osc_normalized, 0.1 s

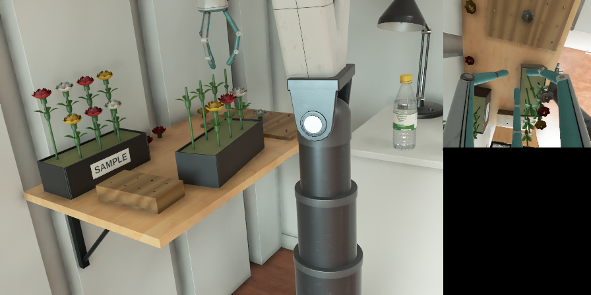R 405 -372 247, 2 -2 -100, -87 49 -3, 47, tips 0 -29 199, 26 15 200, -26 15 199. Base. Camera -235 845 498, 45 -82 -35, -89 -44 -10

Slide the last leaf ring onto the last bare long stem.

[0.026, -0.124, -0.054, -0.003, -0.012, -0.116, 0.47, 0.000, 0.000, 0.000, 0.000, 0.000, 0.000, 0.000, 0.000, 0.000, 0.000, 0.000, 0.000]
